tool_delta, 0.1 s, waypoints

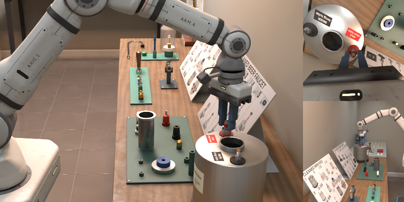R 204 532 1063, 1 100 -1, -58 1 81, 23. Camera 1556, 0 40 91, 100 -1 0

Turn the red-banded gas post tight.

R500500501500500424500
